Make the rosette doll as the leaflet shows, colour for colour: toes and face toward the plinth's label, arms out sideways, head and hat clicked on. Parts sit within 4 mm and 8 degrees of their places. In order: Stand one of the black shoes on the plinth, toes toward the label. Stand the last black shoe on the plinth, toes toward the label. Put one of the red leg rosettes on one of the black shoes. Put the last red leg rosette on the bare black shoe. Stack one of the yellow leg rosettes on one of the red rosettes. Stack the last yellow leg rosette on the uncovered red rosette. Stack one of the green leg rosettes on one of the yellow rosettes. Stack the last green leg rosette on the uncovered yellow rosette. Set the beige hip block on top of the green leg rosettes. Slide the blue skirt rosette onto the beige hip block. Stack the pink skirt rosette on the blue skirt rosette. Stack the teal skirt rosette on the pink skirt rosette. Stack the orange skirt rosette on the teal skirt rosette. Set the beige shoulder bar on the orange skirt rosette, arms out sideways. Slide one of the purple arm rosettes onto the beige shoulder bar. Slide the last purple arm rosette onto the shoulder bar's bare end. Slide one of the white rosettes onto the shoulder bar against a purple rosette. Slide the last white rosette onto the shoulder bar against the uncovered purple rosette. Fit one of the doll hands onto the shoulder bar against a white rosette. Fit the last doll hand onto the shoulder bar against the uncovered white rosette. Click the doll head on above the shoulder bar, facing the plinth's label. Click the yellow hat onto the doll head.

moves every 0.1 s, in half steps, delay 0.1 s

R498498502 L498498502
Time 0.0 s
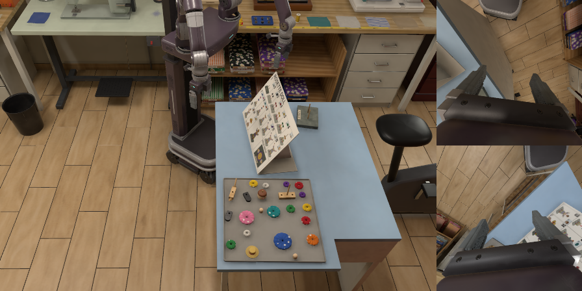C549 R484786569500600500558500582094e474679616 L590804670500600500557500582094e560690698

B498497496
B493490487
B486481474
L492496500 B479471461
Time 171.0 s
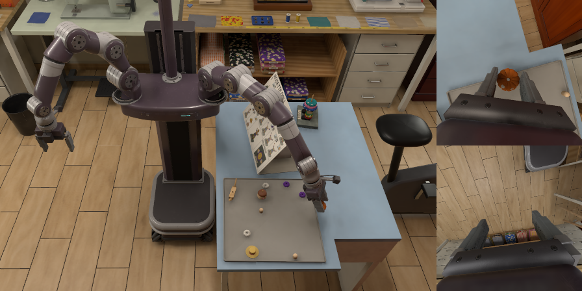C549 R344785494500600500600500501094e376679530 L613817459540591488465503406048e550725506

L528458617515468513500
L525462619515468511500
L520464618512468510500
L516466619512466508500
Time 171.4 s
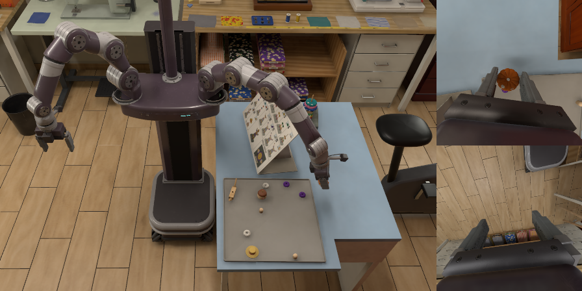C549 R344785494500600500600500501094e376679530 L617810480535594502484508402048e554715515

L514470620511466506500
L510476620509466504500
L507478623506466501500
L503478624506466499500
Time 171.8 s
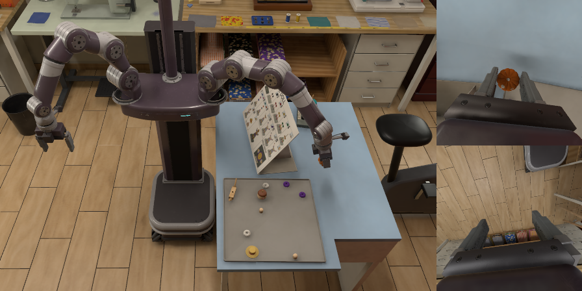C549 R344785494500600500600500501094e376679530 L620805507530594516510514401048e556707525

L503480624505468497500
L503482624505466495500
L503482622507466493500
L503482622506466491500
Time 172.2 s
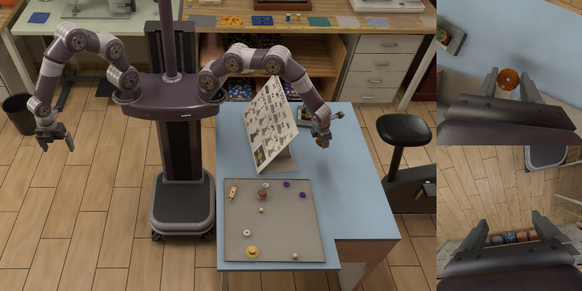C549 R344785494500600500600500501094e376679529 L620802529529593524530515406048e557701535

L503482622505466487500
L503482622507468484500
L503482624507468482500
L505484622506468478500
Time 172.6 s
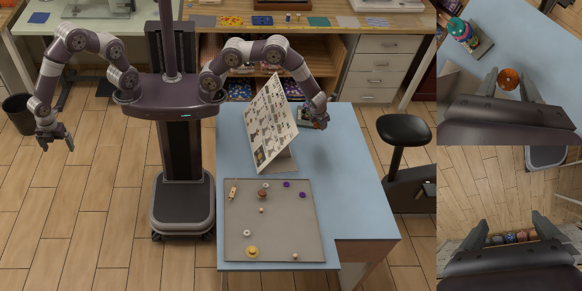C549 R344785494500600500600500501094e376679529 L621798553532588534552514416048e556698546

L505484622505468474500
L505484622505470474500
L504486620505472474500
L504490607504476479500
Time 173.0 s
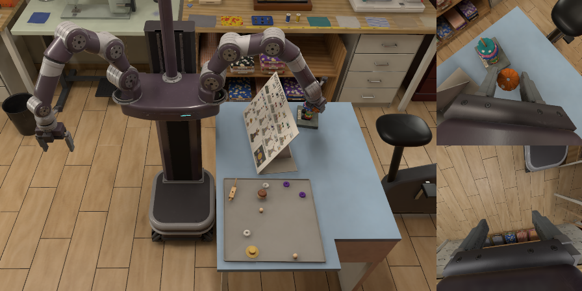C549 R344785494500600500600500501094e376679529 L622796578538581544570505429048e554697556

L504494591503480483500
L504498567501488487500
L503502542
L501504524502498498500
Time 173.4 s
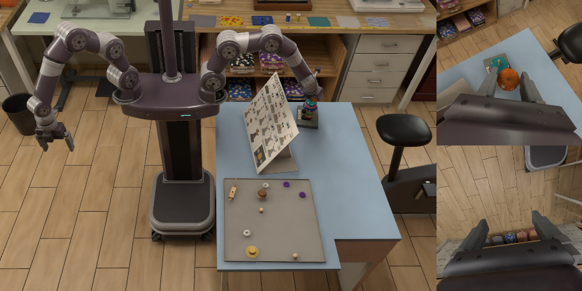C549 R344785494500600500600500501094e376679529 L623796592541577548577499436048e553699563

hold
hold
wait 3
L500498498
hold
